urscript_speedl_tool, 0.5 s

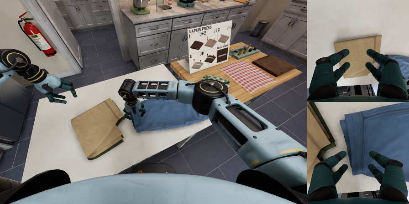R -106 546 299, 0 100 0, 95 0 31, 51, tips 19 -34 131, 19 34 131, -19 34 131, -19 -34 131. L -434 412 330, 15 98 10, 81 -18 56, 38, tips 19 27 131, 19 -27 131, -19 -27 131, -19 27 131. Base. Head 0 54. Camera 612, 0 81 58, 100 0 0

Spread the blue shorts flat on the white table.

speedl(in_tool([-0.003, -0.009, 0.006, 0.00, 0.00, -0.06]), a=5) # right
rq_move(141) # right
set_thumb([0.000, 0.000, 0.000]) # right
set_index([0.000, -0.003, 0.000]) # right
set_middle([0.000, 0.000, 0.000]) # right
set_ring([0.000, 0.000, 0.000]) # right
speedl(in_tool([0.000, 0.000, 0.000, 0.00, 0.00, 0.00]), a=5) # left
rq_move(168) # left
set_thumb([0.000, 0.000, 0.000]) # left
set_index([0.000, 0.000, 0.000]) # left
set_middle([0.000, 0.000, 0.000]) # left
set_ring([0.000, 0.000, 0.000]) # left
set_base([0.000, 0.000, 0.000])
set_head([0.00, 0.00])
